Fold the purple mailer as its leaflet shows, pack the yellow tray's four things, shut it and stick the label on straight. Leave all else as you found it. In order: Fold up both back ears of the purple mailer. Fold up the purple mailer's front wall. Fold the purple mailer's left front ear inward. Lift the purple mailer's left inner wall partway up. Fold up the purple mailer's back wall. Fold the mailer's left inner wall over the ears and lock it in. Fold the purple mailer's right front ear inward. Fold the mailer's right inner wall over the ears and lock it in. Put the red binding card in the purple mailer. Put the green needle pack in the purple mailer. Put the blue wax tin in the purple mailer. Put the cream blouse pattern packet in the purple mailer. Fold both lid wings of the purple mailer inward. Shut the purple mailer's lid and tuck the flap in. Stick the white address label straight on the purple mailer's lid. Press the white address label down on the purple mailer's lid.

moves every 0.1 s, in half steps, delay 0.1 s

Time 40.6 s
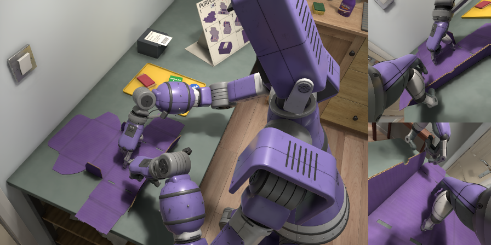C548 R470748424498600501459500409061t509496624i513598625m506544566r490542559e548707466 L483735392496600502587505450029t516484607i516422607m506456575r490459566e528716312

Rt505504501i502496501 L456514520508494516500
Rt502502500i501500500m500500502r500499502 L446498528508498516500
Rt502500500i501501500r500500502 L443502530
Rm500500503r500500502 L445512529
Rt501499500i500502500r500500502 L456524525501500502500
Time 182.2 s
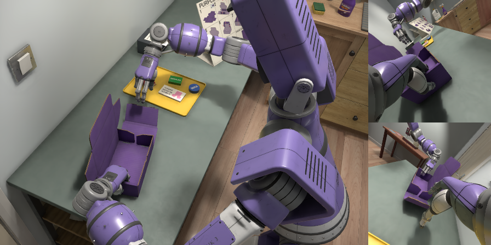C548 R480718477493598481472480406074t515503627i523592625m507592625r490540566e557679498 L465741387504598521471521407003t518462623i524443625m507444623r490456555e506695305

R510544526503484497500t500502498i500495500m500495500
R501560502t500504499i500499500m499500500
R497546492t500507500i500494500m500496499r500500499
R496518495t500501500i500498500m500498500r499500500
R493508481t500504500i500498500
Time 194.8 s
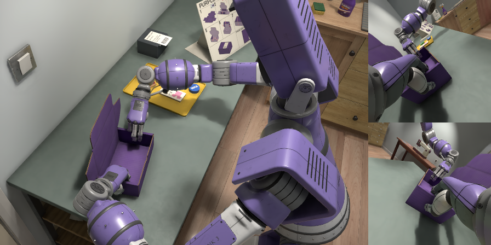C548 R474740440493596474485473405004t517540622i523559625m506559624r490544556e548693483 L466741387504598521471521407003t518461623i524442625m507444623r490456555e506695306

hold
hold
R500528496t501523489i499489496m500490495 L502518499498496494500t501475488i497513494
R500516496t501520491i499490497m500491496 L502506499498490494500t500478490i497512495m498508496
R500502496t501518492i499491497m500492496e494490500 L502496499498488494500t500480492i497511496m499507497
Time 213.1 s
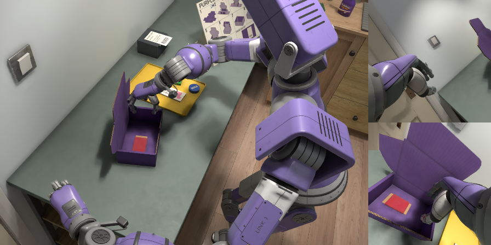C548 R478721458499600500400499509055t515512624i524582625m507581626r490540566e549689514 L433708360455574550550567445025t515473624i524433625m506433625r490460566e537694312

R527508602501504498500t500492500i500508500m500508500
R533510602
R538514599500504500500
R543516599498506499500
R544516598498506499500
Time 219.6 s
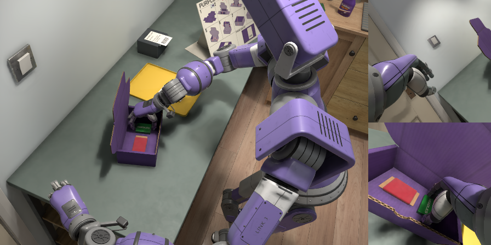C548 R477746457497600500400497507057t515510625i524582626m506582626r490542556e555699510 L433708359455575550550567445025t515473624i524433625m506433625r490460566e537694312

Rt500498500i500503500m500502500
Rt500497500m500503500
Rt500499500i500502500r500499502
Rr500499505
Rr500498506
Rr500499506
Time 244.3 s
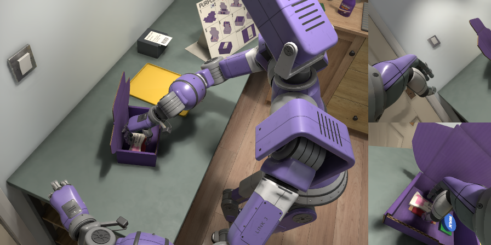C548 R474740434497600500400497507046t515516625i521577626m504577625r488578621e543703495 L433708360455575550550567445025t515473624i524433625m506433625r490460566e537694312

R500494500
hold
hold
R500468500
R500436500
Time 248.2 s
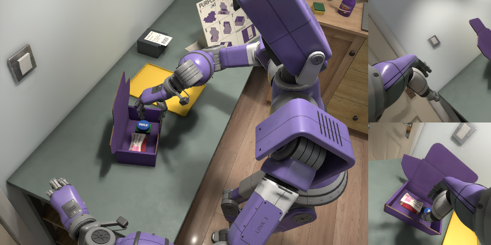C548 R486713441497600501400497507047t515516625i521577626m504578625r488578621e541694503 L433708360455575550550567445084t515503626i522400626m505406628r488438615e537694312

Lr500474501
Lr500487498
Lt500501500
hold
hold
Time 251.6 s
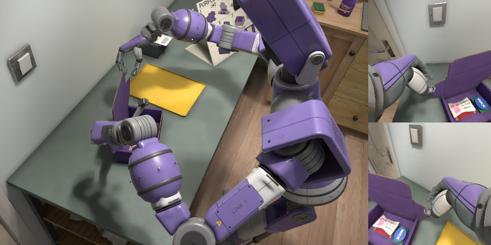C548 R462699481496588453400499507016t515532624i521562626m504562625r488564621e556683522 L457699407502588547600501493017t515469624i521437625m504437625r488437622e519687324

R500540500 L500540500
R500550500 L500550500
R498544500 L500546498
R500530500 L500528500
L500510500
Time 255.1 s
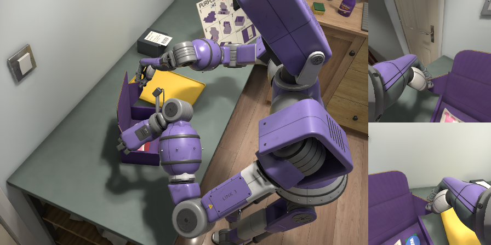C548 R474709476458586472439496579000t514542624i521554626m503554625r488547622e563699514 L469709410462586534571503570000t513458623i518447625m506445626r488452622e521704347

R519508475498514508500i498478490 L521506527502488510500e599596607
R526514457501508514500 L534516530501490512500i501521490m499512494e603584595
R533520446501500520500t504529485i498476489m501491496 L540520540499494518500e564542545
R530524454501498522500 L534524534499500524500m500508496
R521524475501496524500i499475489m501496498 L523524519501502526500t501471485i499521490m501502498
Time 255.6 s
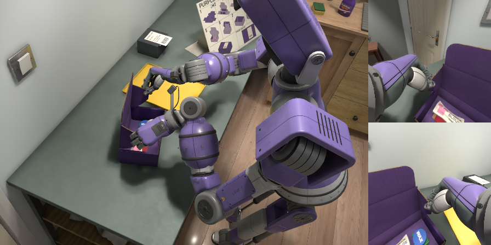C548 R479711469445580476446488583000t519541624i520557627m504549623r488547622e566704511 L476712417449580532564511576000t520459624i521444626m504452622r488452621e537718363

R517526485501496524500t499530484m501499499 L521524511501504526500t498471485m500499500
R519530487501496524500 L523528511501504526500t497471485i499524488
R526540491501496528500i499473487m500498499 L526538505501504528500i501526488
R530552495501496528500t498530485i499474488e570504505 L530548501501504530500t496474486i501524489
R530556499501496526500e562500505 L528552499501504528500
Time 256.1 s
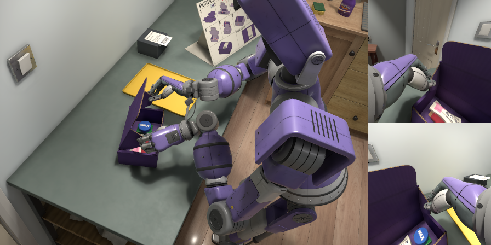C548 R484717467426564477452473583000t519542624i520557627m504549623r488547622e581708511 L481718418430564532559526576000t521457623i520442626m504451623r488452621e547722356

R522550501501496522500t497529485 L520546497501506522500t495474486i499524489
R512534499 L510530500501506512500
Lt494473486i498523490m500501500
Rt496530485m500499500 Lt493474487m501504498
R500510500502496496500
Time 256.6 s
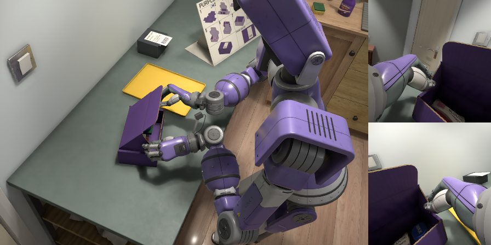C548 R488724467418553477455466583000t519541624i520557627m504549624r488547622e591709511 L485724417422553534555533576000t520458624i521443626m504451623r488452621e553724349

Li498524489
Rt495530484 Lt492473487i498524489
Rt493526487i499476489m500501500 Lt491476488i498520491m500503498
Rt492520490i499479491m500503501 L498506500t489482491i499517493m500501499
R500508502t490516493i500482493m500504502 L498504500t489485493i497513495m499498501
R498508502t491513495i498484494m500499499 L500502502t487486495i494509497
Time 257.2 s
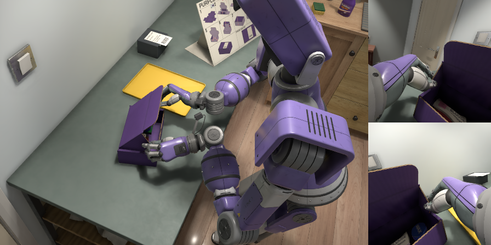C548 R488724468418553477455466583000t519541624i522557627m504550624r488547622e591708511 L485725416422553533555533577000t523461624i527444626m505454621r488452621e553724349

R498506502t490513495i496488496m500498499 Lt494492497i498506498m500498501
Rt492512496m500498499 L506508508t500498499i501502499m501501499e496498500
Rt493511496i500490496 L511510513t503500500i502499500r500499500
Rt494510496i500490496m500501500 Lt502501500i502499500m500500499r500498500
Rt494509497i500490497 L502506504t500502500i501499500m500499500r500497500
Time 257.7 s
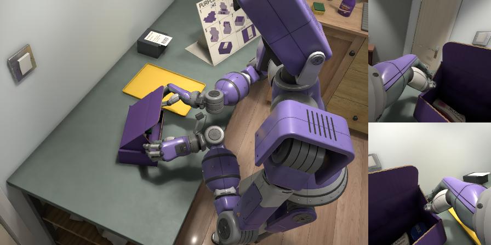C548 R488724468419553477455467583000t518538625i521556627m504550624r488547622e591708512 L486725418422553534556533576001t523462625i524441627m505452622r488452621e553724349

L500504498t499502499i501499499m500497500r500497500
Rt494508497i499490497 L498502496t497506500i501495499m500492501r500492500
Ri499491497m500501501 L498502496t495511500i500490499m500487502r500484501
L506496496498500500500t495503500i499497499m499493502r500492500
L536476494494500498500t496504500i497496499m499491502r500491500
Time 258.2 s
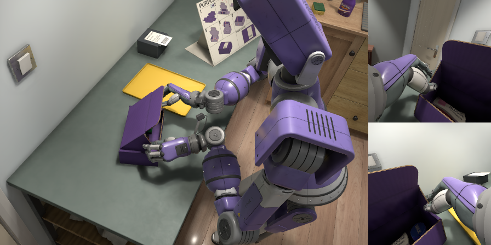C548 R488724468419553477454467582000t518538625i521556627m504551624r488547622e591708512 L486726417423554534557533575014t520469625i525436626m505444623r488442622e553723348

L558458497490502498500t497505500i497496500m499490502r500492500e528508507
L546452502480502497500t497507499i497496500r500492500e531512521
L522458505470502495500t498504500e524512535
L508460508464502496500e514508539
L506458508464504496500e498504538
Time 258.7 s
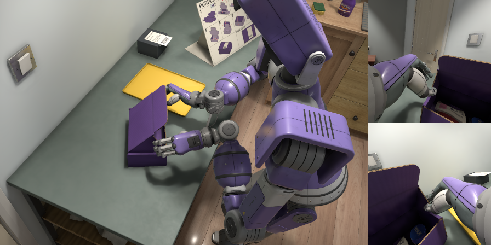C548 R488724468419553476454467582000t518538625i521555627m504552625r488547622e591707512 L496716417425560527559542569031t515477624i521430625m504431625r488430622e559726352

L508458508464504496500e488500537
L508458508464504496500e496502540
L508460508466502496500e508504546
L508460508466502494500e514504547
R500504500 L508458508464504494500e514500549
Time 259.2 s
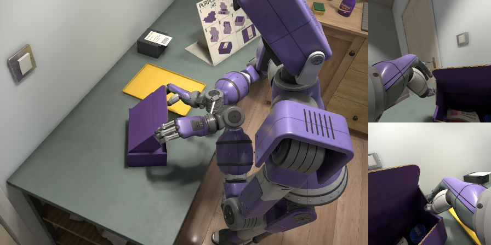C548 R488724468419554476454467582000t517538625i521555627m504552625r488547622e591707512 L498704418429570505563561548031t515476624i521430625m504430625r488429622e560727366

L508460508464504496500e504498544
L506462508464506496500e496496540
L505462514466508494500e474492535
L499470526474516491500e453486526
L494482538481524489500e443482517
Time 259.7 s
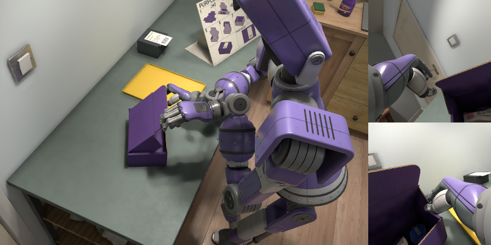C548 R488724468419554476454467582000t517538625i521555627m504552625r488547622e591707512 L500694420432572486569569523031t515476624i521430625m504430625r488429622e556725376

L488496545491530484500e446482507
L484504547499532484500e456484502
L482508549501532484500e466488500
L484508545503528486500e472488499
L491504528504518490500e480492499
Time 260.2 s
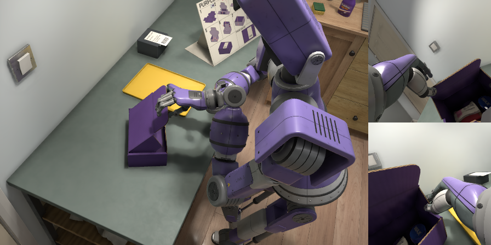C548 R488724468419554476454467582000t517538625i521555627m504552625r488547622e591707512 L497694431439579498579561501031t515476624i521430625m504430625r488429622e546721377

L496502508502508496500e492498496
hold
hold
R504506492t497505499i500495499 L520522505500488500500e496498504
R509510484t499502500i500498500 L538542508500478500500e492494508
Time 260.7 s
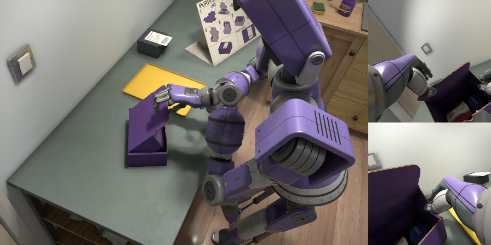C548 R488724468419554476454467582000t517538625i521556627m504552625r488547622e591708512 L497695435443582504582557496031t515477625i521430625m504430625r488429622e543720377

Rt500499500i500500499m500501500r500501500 L528532507500482500500e494496508
R504506498t500498500i500500499m500502500r500502500 L510510502
R500502502t499497499i500504500m500503500r500503500
R500500504t499498499i500503499m500503500r500503500
R498500504t498495499i500510499m500507500r500508500
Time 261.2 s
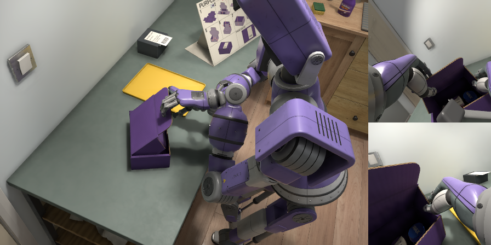C548 R489726466419554476453467582004t518536625i521555627m504553625r488549621e592708511 L502700436443582498582557504031t515476625i521430625m504430625r488429622e543720378

R504498506500498500500t497489499i499511498m500512500r500515500
R533484512500484500500t497488500i500510499
R557472517504472498500t498498500i500500499m500502501r500506500
R543470522512472491500t499498500i500502500m500504501r500507500
R511474523521478483500t500494500i500507500m500509500r500510500
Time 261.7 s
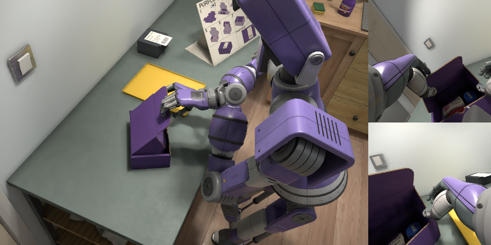C548 R497722469424556467443466574025t515526624i521566625m504564625r488564621e598694523 L502700436443582498582557504031t515476625i521430625m504430625r488429622e543720378

R487478525529482479500t500487500i500514500m500514500r500514500 Li500501501
R481482525529486479500t500483500i500517500m500515500r500515500
R481484525529486479500t500482500i500517500m500517500r500518500
R481482525531486478500t500482500i500517500m500518500r500517500
R481482523531486480500t501485500i500517500m500519500r500517500 Li500501499
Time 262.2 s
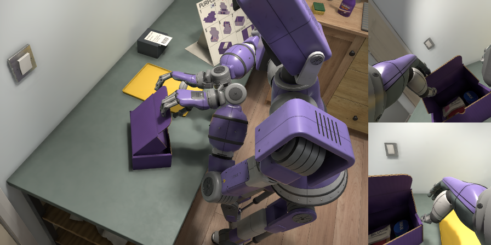C548 R495717476441577474426462555066t515506625i521587626m504586626r488587622e590680532 L502700436443582498582557504031t515477625i521430626m504430625r488429622e543720378

R479484521529486481500t500487499i500514499m500514499r500514500
R477484519529484479500i500507499m500508499
R475484515527482479500m500503500
R472486509525478481500
R470488503521474481500r500501500
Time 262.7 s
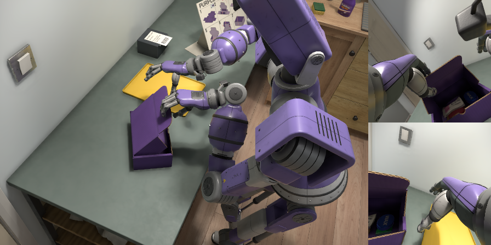C548 R490714481458590488413464535096t515490624i521603625m504603625r488603622e585675533 L502700436443582498582557504031t515477625i521430625m504430625r488429622e543720378

R468488498517470481500
R466488492515468483500 Li501501500
R465490488513466483500e456494494
R465490484509466484500
R465490482507466486500 Li500501500
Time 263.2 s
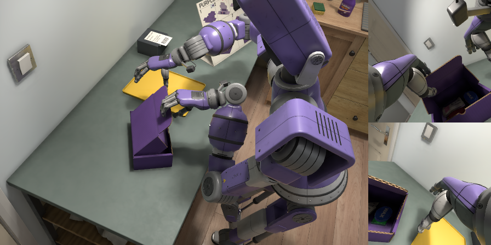C548 R481711480478597494402478501096t515490624i521603625m504603625r488604622e572674532 L502700436443582498582557504031t515477625i522430625m504430625r488429622e543720378

R467490480509466484500
R469492477511466483500 Li499501500
R469492475511466483500
R473496471511466483500
R474496467511466483500
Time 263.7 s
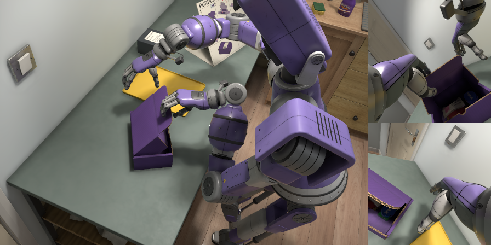C548 R473709474495600498405494469096t515490624i521603625m504603625r488604622e556674526 L502700436443582498582557504031t515477625i521430626m504430625r488429622e543720378

R478500463511468483500
R480502457513470483500
R485508447517470481500
R491510440517470481500
R493512434517470481500
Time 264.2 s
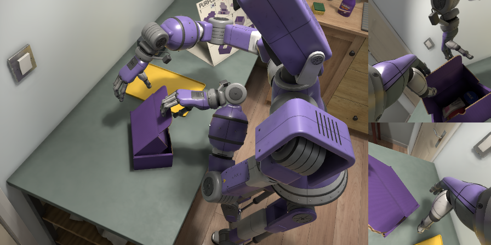C548 R469709463510599512419515443096t515490624i521603625m504603625r488604622e538674514 L502700436443582498582557504031t515477625i521430626m504430625r488429622e543720378

R495514434517472483500
R495516432519472483500 Li500501499
R493516430519472483500
R490514426519472481500
R492516424519470481500
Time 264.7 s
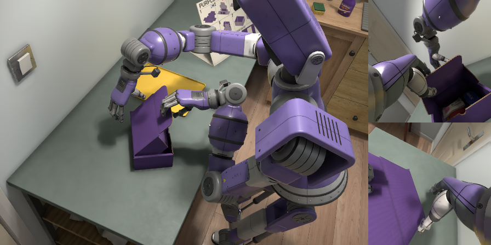C548 R467713448520593530438536430096t515490624i521603625m504603625r488604622e525672499 L502700436443582498582557504031t515477625i521431625m504430625r488429622e543720378

R492516426517472483500
R493516432515474483500
R496510456510484490500 Li500500501
R499504484504494498500
hold
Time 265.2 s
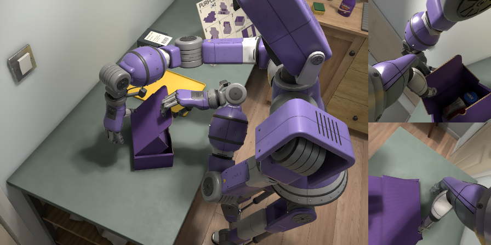C548 R466716430525584549463555425096t515490624i521603625m504603625r488604622e514669475 L502700436443582498582557504031t515477625i521430625m504430625r488429622e543720378

R500500502 Li500501500
R500500500500500500500
R500500498
Re498492502
R498500500 L498500500 B499500501
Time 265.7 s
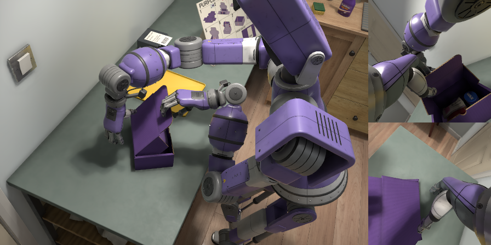C548 R466716431524584549463555425096t515490624i521603625m504603625r488604622e514669476 L502700436443582498582557504031t515477625i521430626m504430625r488429622e543720378

R494500502 L496500500 B498498502
R494500500500502500500 L496500498500502500500 B497496504
R492500502500504500500 L494500498i500502499 B497494506
R490500502 L492500498500504500500 B496493508
R488500502500504500500 L488500496 B494492510
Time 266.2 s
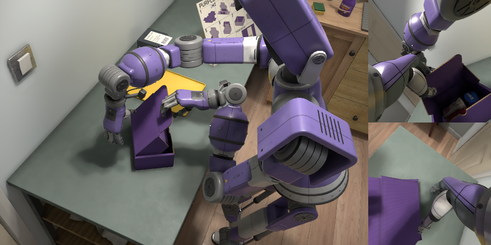C548 R465716431524584549462555425096t515490624i521603625m504603625r488604622e514668475 L502700436443582498582557504031t515477625i521430626m504430625r488429622e544720378

R488500502500504500500 L488500496500504502500 B493491511
R488498502500504500500 L488500496500506500500 B492490512
R484500502500504500500 L486500496500506500500i501500500 B492488513
R482500502500506502500 L484500494500506500500i500499500 B492487514
R482500504500506502500 L482500494500506500500 B491487515
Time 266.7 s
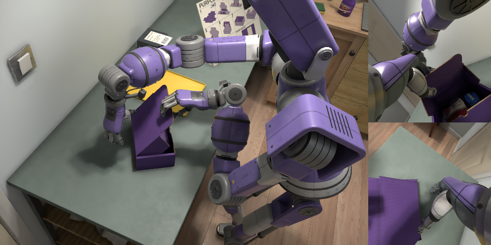C548 R465716430524584549463555425096t515490624i521603625m504603625r488604622e516666474 L501700436443582498582557504031t515477625i521431625m504430625r488429622e550720377

R480500504500506500500 L482500496500506500500 B490487515
R480500501500506500500 L484500494500506500500i500500501 B490487515
R482500501500506500500 L484500495500506500500 B491487515
R482500503500506500500 L482502495500506500500 B491487515
R482500503500504500500 L482502495500504500500e489494481 B491487515
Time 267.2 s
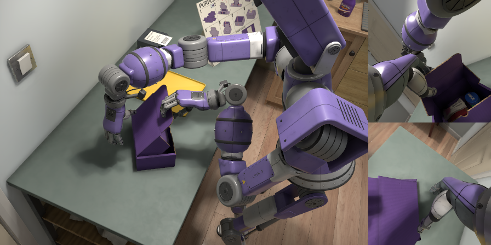C548 R465716430524584549463555425096t515490624i521603625m504603625r488604622e517665471 L502700436443582498582557504032t515477625i521429626m504430625r488429622e555719377

R484500503500504502500 L486500495500504500500i500502500 B492488514
R484500501500506502500 L486500495500504500500i500502499 B492489513
R484500500 L486500495500504500500 B493490511
R488500501500504500500 L486500497500504500500 B494491510
R490500501 L490500497500504502500 B495492509
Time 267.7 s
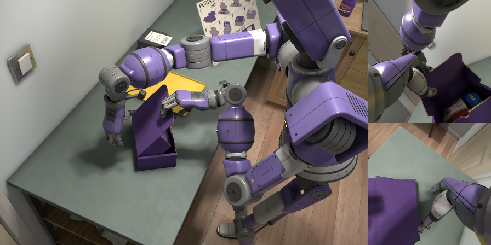C548 R465716430524584549463554425096t515490624i521603625m504603625r488604622e520662468 L501700435443582497582557504031t515477625i521431625m504430625r488429622e561718376

R490502503500502500500 L492502497500504500500 B495494508
R494500501500502500500 L494500497 B496495505
R496500499 B497497503
B499498502
R498500500 L498500500
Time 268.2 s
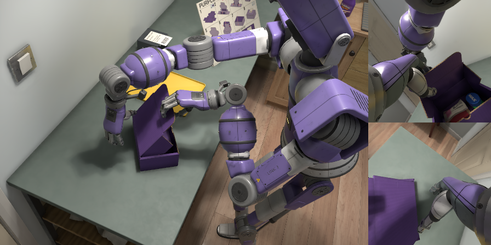C548 R466716430524584549463554425096t515490624i521603625m504603625r488604622e521661466 L502700435443582497582557504031t515477625i521430625m504430625r488429622e563718377

hold
hold
hold
L498498500t500497500i500502500m500502500r500503500
L496498499t500494499r500506500
L494496499t501484496i500508498m500505498r500505500
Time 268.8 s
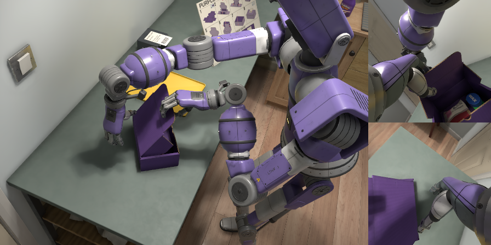C548 R466716429524584549463554425096t515490624i521603625m504603625r488604622e521661466 L501700435443582497582557504029t515475625i521431625m504431625r488431622e563717377

L496496499t502482495i499509498m500505498r500504500
L496496499t502477492i499514496m501507498r500503500
L496496499m501506499
L494496499m500504499r500502500
L494496501t501489495i500510497m500503499
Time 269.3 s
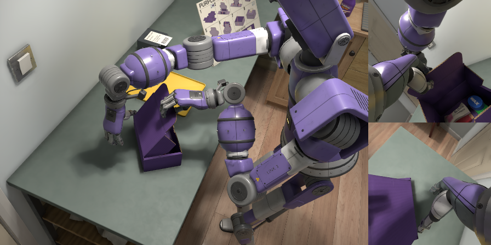C548 R465716429524584549463554425096t515490624i521603625m504603625r488604622e521661466 L500699435443582497582557505000t517455619i520440623m505440623r488437622e562717377

L496496501t502487494i500513496m500504499
L496498499t502486494i500514495m500505499r500504500
L496498499t502485493i499515495m500505499r500505500
R502502502 L498500502500500502500t501484493i499516495m500505499r500505500
R506508515500502500500 L507514511498500514500i499516494
